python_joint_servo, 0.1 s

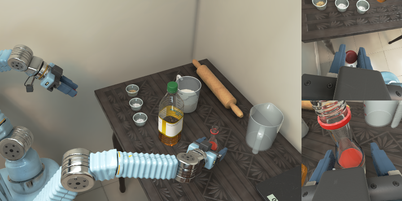R joints -22 27 -44 77 -112 -46 95, 716 -260 833, 79 45 -43, 49 -87 0, 75. L joints -24 -29 15 113 -20 63 15, 325 139 928, 67 -25 -70, -35 -94 0, 26. Torso joints 239. Camera 177 -899 1792, 31 67 -67, 91 -42 0
right.servo_j([-0.384, 0.478, -0.775, 1.343, -1.959, -0.800, 1.662])
right.gripper.move(0.075)
left.servo_j([-0.411, -0.510, 0.267, 1.978, -0.355, 1.098, 0.267])
left.gripper.move(0.026)
torso.move(0.239)

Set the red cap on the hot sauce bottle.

right.servo_j([-0.385, 0.477, -0.774, 1.344, -1.959, -0.799, 1.661])
left.gripper.move(0.000)
